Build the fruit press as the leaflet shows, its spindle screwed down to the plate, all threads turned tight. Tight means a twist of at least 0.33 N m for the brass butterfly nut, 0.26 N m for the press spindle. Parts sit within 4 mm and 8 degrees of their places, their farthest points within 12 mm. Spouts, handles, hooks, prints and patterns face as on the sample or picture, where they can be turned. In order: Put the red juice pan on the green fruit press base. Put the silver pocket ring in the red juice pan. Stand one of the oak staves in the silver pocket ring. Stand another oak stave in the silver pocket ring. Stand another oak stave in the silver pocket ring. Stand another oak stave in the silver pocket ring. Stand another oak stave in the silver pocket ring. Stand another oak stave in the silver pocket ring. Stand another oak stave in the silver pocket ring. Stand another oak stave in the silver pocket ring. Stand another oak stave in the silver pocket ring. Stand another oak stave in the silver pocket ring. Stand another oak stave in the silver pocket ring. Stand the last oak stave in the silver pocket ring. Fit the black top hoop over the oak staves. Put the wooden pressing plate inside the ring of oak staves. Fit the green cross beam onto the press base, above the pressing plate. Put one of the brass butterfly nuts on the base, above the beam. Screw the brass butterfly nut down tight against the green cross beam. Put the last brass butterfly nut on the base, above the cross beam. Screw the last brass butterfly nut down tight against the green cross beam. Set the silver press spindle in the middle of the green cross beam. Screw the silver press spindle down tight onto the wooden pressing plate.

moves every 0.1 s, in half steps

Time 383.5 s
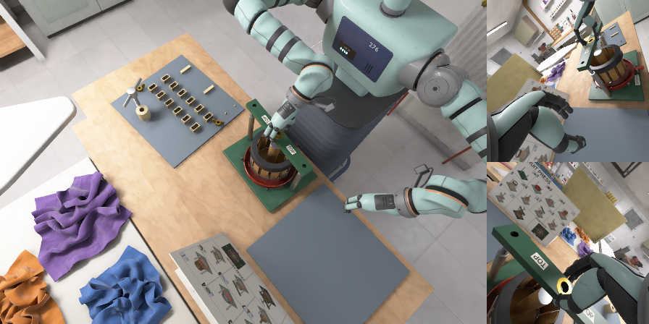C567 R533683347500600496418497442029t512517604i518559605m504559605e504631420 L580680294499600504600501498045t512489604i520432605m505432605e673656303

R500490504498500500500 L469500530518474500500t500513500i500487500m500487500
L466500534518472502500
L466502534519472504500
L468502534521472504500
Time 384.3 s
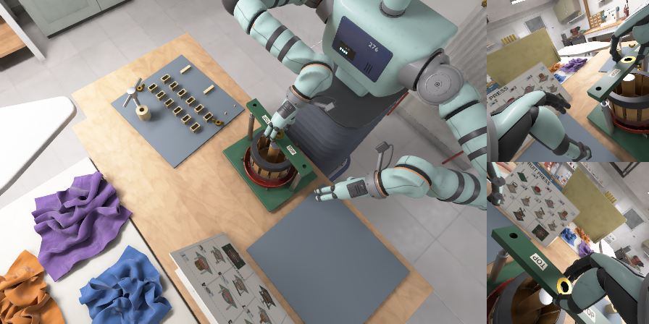C567 R533684347500600494418497442029t512517604i518559605m504559605e504631421 L565683307487594531592500540068t512501604i520420605m505421605e665658300

L466502536517470510500
R502490504498498498500 L466500536517472510500
L465502544513478509500
L462504551509484507500
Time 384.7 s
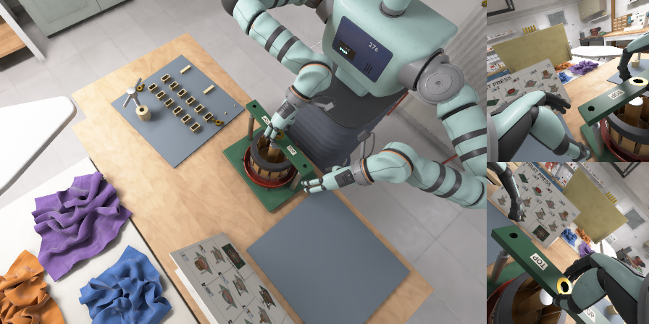C567 R533684347501600494419497442029t512517604i518559605m504559605e504632421 L556684316475589537582500557068t512501604i520420605m505421605e659661298

L465502548
L474500539502498502500
L487498524
hold
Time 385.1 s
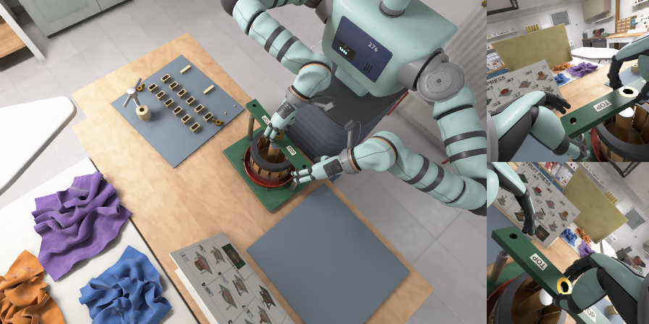C567 R533684347501600494419497442029t512517604i518559605m504559605e504632421 L551685322473588538581500559068t512501604i520420605m505421605e651664297

hold
hold
hold
hold
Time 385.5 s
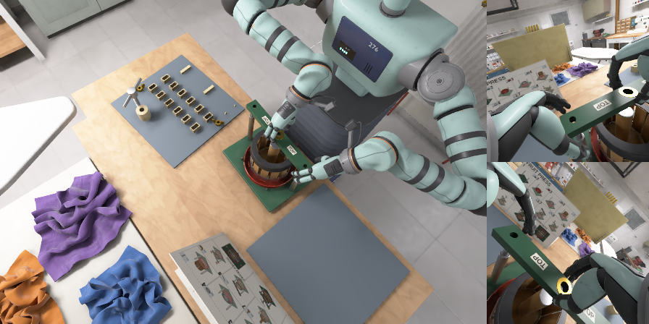C567 R533684347501600494419497442029t512517604i518559605m504559605e504632421 L551685322472588538581500558068t512501604i520420605m505421605e651664297

L501498506
R499490506 L499498508
L501496506
hold
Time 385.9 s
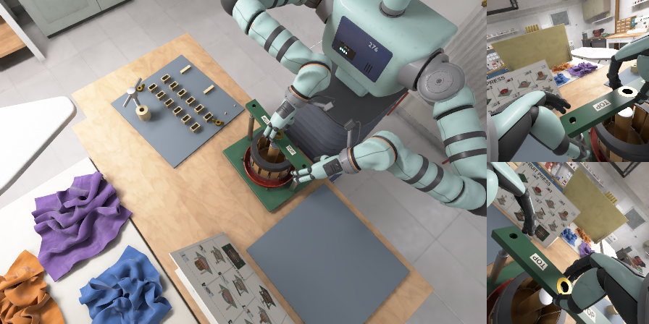C567 R533684347501600494419497442029t512517604i518559605m504559605e503632421 L551685323473588538581500558068t512501604i520420605m505421605e651664297

R502488504
hold
Lt500494500i500506500m500506500
Lt500488500i500511500m500511500
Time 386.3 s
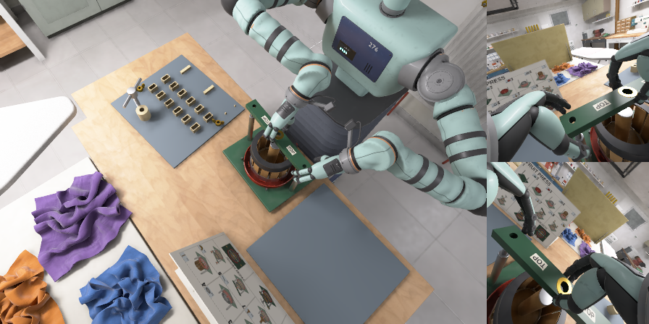C567 R533684347501600494419497442029t512517604i518559605m504559605e504632421 L551685323473588538581500558066t512500604i520421605m505422605e651664297

Lt500487500i500512500m500512500
Lt500488500i500512500m500512500
Lt500496500i500502500m500502500
Lt501483497i499508499m500508498
